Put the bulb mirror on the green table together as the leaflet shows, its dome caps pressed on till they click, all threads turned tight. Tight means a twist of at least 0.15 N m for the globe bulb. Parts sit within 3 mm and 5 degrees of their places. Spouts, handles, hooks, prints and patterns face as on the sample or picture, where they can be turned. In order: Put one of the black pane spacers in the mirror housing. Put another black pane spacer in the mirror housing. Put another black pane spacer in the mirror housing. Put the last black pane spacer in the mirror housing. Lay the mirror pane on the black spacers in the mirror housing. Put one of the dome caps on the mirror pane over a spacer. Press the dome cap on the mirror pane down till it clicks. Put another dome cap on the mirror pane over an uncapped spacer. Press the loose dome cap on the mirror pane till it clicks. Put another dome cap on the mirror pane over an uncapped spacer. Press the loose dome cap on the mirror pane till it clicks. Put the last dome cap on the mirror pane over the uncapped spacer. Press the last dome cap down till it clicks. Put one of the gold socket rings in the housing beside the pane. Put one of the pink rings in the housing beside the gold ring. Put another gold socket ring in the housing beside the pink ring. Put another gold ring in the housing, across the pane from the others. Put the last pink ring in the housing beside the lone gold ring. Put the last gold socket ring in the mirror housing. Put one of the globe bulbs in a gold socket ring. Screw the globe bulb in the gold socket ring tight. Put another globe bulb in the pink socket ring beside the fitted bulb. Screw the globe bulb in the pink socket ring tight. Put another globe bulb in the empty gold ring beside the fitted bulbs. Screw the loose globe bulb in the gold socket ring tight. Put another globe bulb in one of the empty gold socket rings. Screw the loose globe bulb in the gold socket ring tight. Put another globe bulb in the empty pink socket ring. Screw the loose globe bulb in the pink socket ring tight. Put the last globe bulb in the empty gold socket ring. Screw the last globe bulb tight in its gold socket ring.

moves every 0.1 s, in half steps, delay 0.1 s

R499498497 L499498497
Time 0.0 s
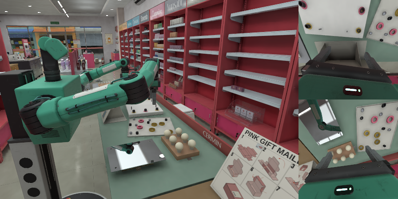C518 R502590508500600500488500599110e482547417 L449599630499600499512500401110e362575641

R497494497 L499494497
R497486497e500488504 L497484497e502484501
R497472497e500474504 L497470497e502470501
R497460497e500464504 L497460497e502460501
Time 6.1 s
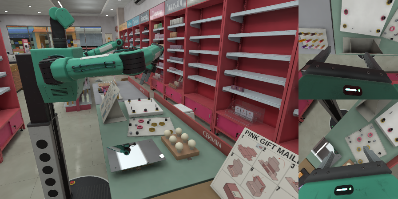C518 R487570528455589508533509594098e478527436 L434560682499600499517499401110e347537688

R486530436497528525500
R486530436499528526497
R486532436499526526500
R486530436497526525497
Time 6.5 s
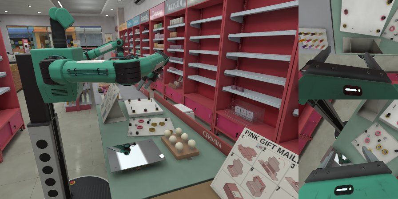C518 R485577514442579517550518585090e473535422 L434560682499600499517499401110e347537688

R488530437497528525500
R488530437498528523500e465522442
R488530437498528523500e464522445
R488528437497526525495e461522446
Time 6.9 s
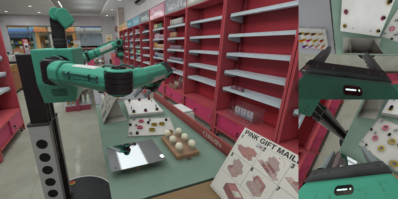C518 R482584501433568529562530572087e465540409 L434560682499600499517499401110e346537688

R488530437499526526500e461524451
R489530438497528525497e460518453
R491528438497528525500 L499496497
R491530438497528525500
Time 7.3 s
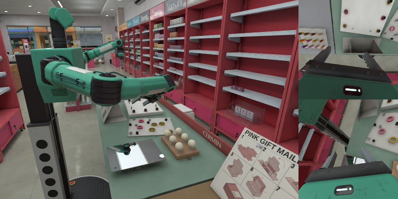C518 R481590489429557541568542559079e456544397 L434560682499600499517499401110e347537688

R491530438498528523500
R489530438498526523495
R491530438499526526500
R492530437499528526497
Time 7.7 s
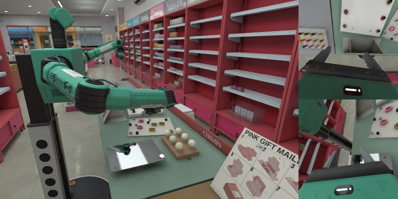C518 R479596476429544555570556544074e446548389 L434560682499600499517499401110e347537688

R494530438497528525500
R493530439497528525497
R493530439498526523500
R493530439498526523500e467502480
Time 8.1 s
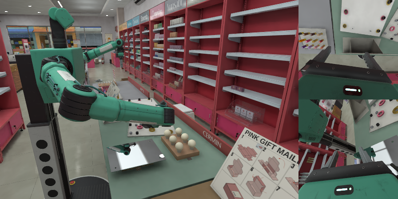C518 R478603463435532569565570528068e437550382 L434560682499600499517499401110e347537688

R493530439497528525500e471498482
R494530438497528525495
R496530438497528525500
R496530438497528525497
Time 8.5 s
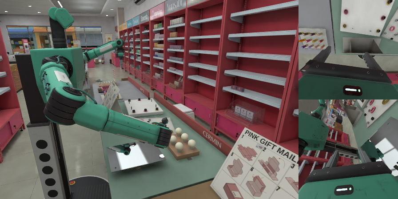C518 R477611448448521583553584512063e430550378 L434560682499600499517500401110e347537688

R496532438498526523500
R495532440498526523500
R497532441497528525500
R497534446497528525495
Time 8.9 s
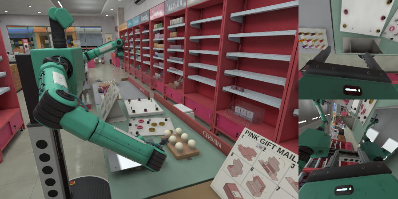C518 R477618436461515591540591503060e425551376 L434560682499600499517500401110e347537688

R497538454498526523500
R499544464498526523500
R499548473499524522500
R501554485497524521500
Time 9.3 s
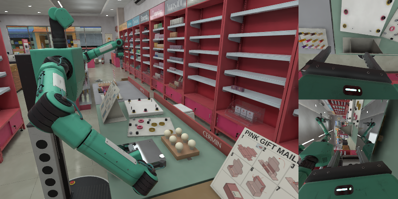C518 R477628426479510597521598494055e424555376 L434560682499600499517500401110e347537688

R501560494497524521500e515524511
R502558501498520519500e516528514
R501550507498516514500e512528512
R498534508498512508500
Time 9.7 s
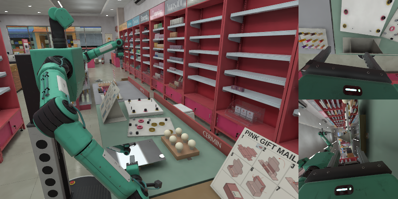C518 R477639425492510599507599491055e426560379 L434560682499600499517500401110e347537688

R498514504
hold
R498498499500500500500
hold
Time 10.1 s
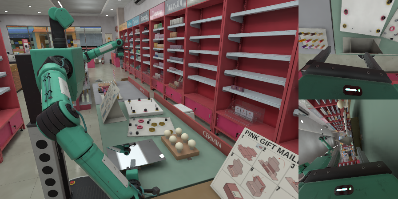C518 R477643426495510599504599490055e426561379 L434560682499600499517500401110e347537688

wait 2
L498500499
L496502498498500499500
L496504500
L496504500498498499500
L496506498498498499500
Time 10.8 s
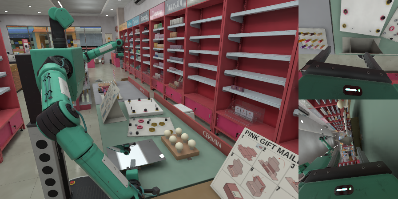C518 R477643426495510599504599490055e426561379 L434561682499600499517499402110e346537688

L496508498496500498500
L496510498496500498500
L497512496496498498500
Re504502502 L498512495495498497500e500512500
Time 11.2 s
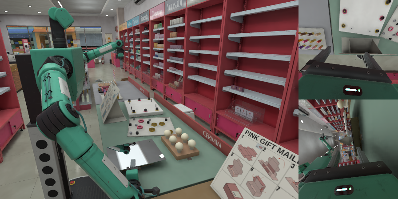C518 R477643426495510599504599490055e426561379 L434564682500600496518496402110e345538688

L498514495495500497500e501516498
L500514496495500497500e501514498
L501518494494500499500e498512499
L502518492493500497500e501516498
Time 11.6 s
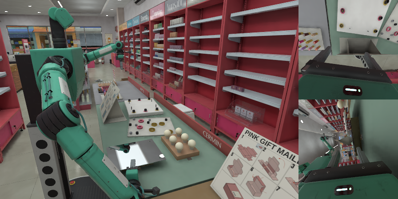C518 R477643426495510599504599490055e426561379 L434567681502600492519492402110e345542687

L501520487493500497500e496520498
L504520486493500497500e503514499
L506522483490500498500e503518499
L508524482490500498500e507520499
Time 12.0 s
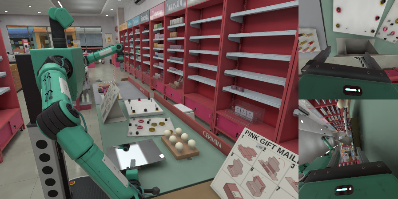C518 R477643426495510599504599490055e426561379 L435571678504599486518486403110e345547687

L510524478491502496500e505524498
L514524475489502495500e505524498
L515524472489504495500e512520499
L519524469488504497500e518518500
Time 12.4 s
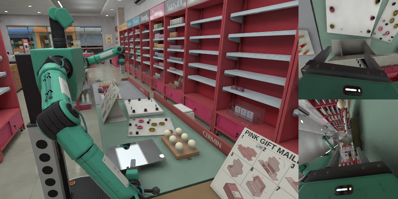C518 R477643426495510599504599490055e426561379 L439578672506597478516477404110e346552686

L521524465488504497500e521524499
L522522462489506495500e519526498
L524520458489508495500e523524498
L528518455489508495500e525522498
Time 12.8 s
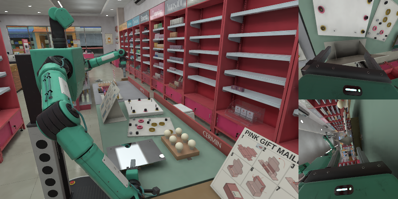C518 R477643426495510599504599490055e426561379 L444582665508595470512470406110e351557686

L529518452489508495500e534520498
L532516446489508495500e537520497
L531512444491510496500e541518497
L532510442491512496500e543516498
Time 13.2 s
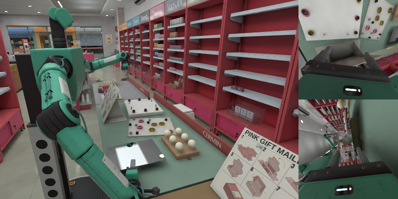C518 R477643426495510599504599490055e426561379 L451587654508592462505462408110e358561686

L533508438491512496500e546516497
L533504438492512494500e546514495
L532500437494514495500e551506495
L529498434495514497500e553502496
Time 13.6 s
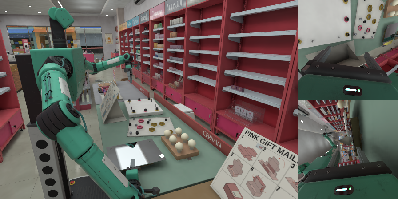C518 R477643426495510599504599490055e426561379 L458589641507590456495457410110e368564685

L529496434495514496500e553496496
L527496438497514496500e553492496
L524494439497514496500e555486495
L522492440499514497500e556484493
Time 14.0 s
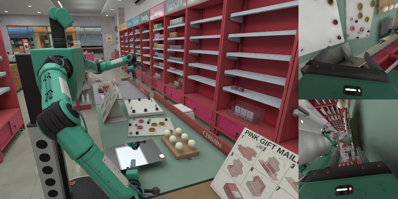C518 R477643426495510599504599490055e426561379 L465588627504588453485455412110e380561684

L518492442502514496500e554480492
L515492445504514497500e552472493
L513492449504514497500e549466494
L513490453505514498500e550462492
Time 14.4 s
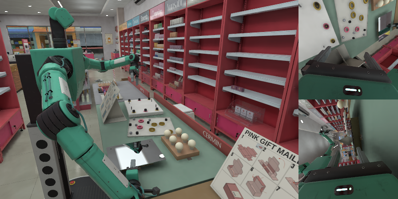C518 R477643426495510599504599490055e426561379 L470587614501589455474456414110e391555683

L511490459505512498500e549462490
L508492464507510499500e544458490
L505494469509510500500e539452492
L504492473510510498500e538450489
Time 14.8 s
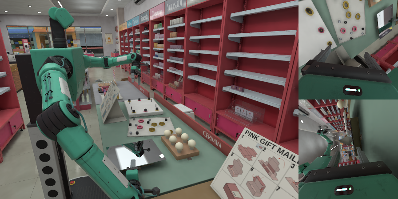C518 R477643426495510599504599490055e426561379 L473585605497591460466461414110e400546681

L502492481510508498500e531448490
L502492486510506498500e527450490
Re503500504 L500494491512506499500e525450490
L500494496512506499500e524448487
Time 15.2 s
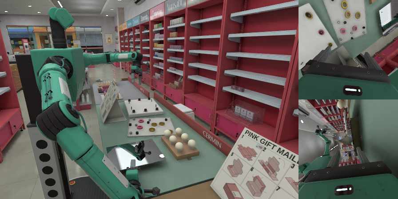C518 R477643426495510599504599490055e426561379 L474584601496594467461468414110e406535679

L500494500512504499500e519446487
L500494504513502500500e518446486
L498494508514502498500e512450488
L499492513512500497500e508450488
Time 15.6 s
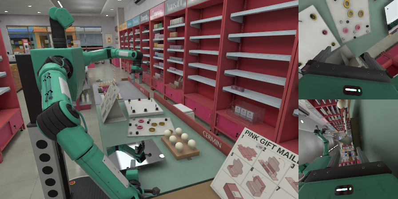C518 R477643426495510599504599490055e426561379 L474583601496597477458477412110e408523677

L499492517512500499500e506450487
L500492518512500499500e503452488
L500492520510498498500e501456487
L497490521510498498500e499458488
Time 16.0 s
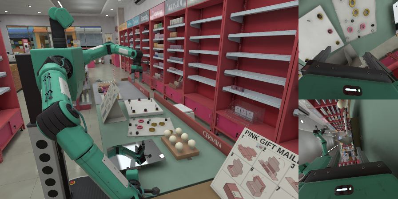C518 R477643426495510599504599490055e426561379 L475582604497599485458485410110e408512675

L497490521510498498500e499460488
L499490522510498498500e499464488
L499492522509498500500e501468487
L497492521507498499500e498470490
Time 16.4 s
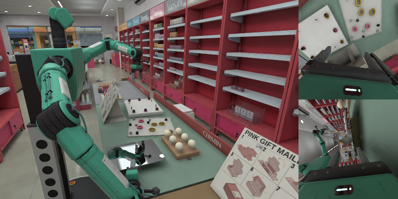C518 R477643426495510599504599490055e426561379 L475580609499600492460493409110e407504673

L497492521507496499500e495472491
L496492518507496499500e497476492
L497492516505498498500e497478492
L498494514e499484493
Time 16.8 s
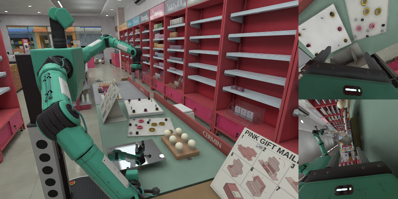C518 R477643426495510599504599490055e426561379 L475578613500600498462498408110e406499671

L497496512503498499500e500490496
L498496510e503492495
L497496507503500499500
hold
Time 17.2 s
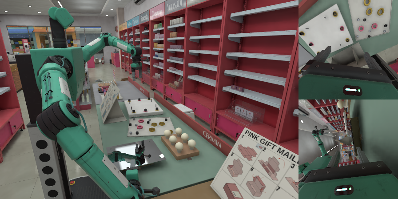C518 R477643426495510599504599490055e426561379 L475578614500600499463499407110e405497671

hold
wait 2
L496498503
L494498504
hold
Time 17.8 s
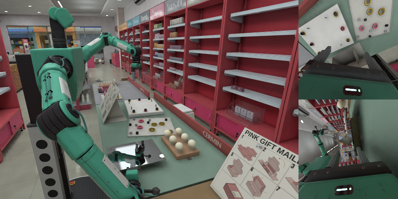C518 R477643426495510599504599490055e426561379 L474577615500600500462500407110e404497671

L496498503
hold
hold
L503516488500500500494e520514496
L512534475500500500481e538534494
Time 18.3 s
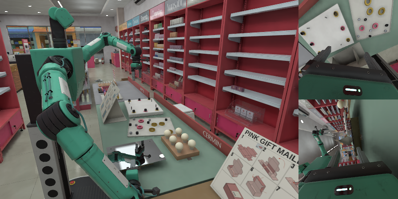C518 R477643426495510599504599490055e426561379 L475580613500600500462500407096e405498671

R499498502 L520556461e555552491
L526572448500500500487e571550476
L528582440e578536461
L530582437498500499486e578530452
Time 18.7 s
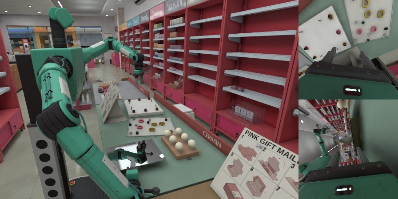C518 R478643426495510599504599490055e426561379 L481594603499600501462500407078e420507666

L530582437e575534449
L529584438498500499487e571538447
L528584440
L530586441499500497485
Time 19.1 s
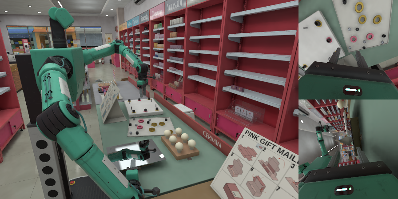C518 R477643426495510599504599490055e426561379 L488612590499600500463500407051e435515654

L528588445
L523588451500500500496e550554444
L517582464e542552449
L513576473e529550461
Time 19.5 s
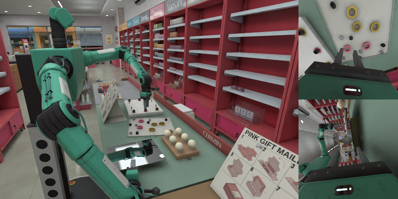C518 R478643426495510599504599490055e426561379 L493632579499600501462500407032e446527642

L508572482e521550470
L506570487e517550473
Re501504503 L503560493498498499500e512544479
L500546496e507532486
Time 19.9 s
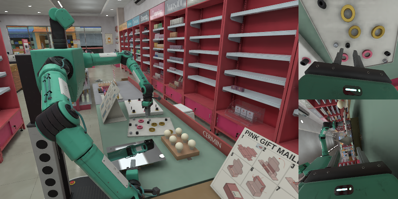C518 R478643426495510599504599490055e425561378 L495647575499600500463500407032e450537636

L497524501
hold
hold
hold
hold
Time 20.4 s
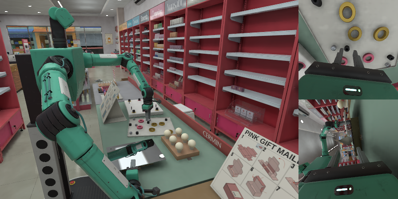C518 R477643426495510599504599490055e426561379 L495650575499600500463500407032e451539635

L499514506
L500530509
L499536506e499540497
L498530504e495546502
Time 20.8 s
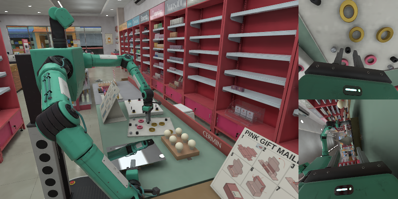C518 R477643426495510599504599490055e425561379 L495656576499600500463500407032e451544635

L498516504e494532504
hold
L497500501
L498498499500500500494
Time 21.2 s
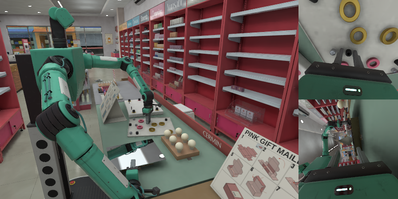C518 R477643426495510599504599490055e426561379 L495658577499600500463500407032e450548636

hold
L499498502500500500494
hold
L497498501499500497494
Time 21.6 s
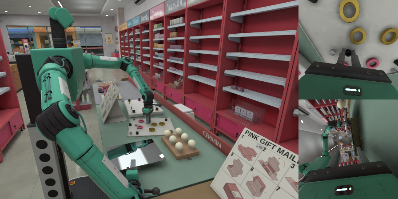C518 R477643426495510599504599490055e426561379 L496658576499600500463500407020e450548636

hold
L497498501500500500500
hold
L497498501500500500494
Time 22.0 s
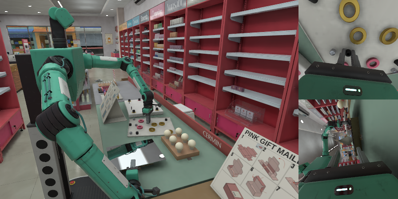C518 R478643426495510599504599490055e426561379 L495658576500600500463500407019e450548636

hold
hold
L498478504
L497454505
L499428513
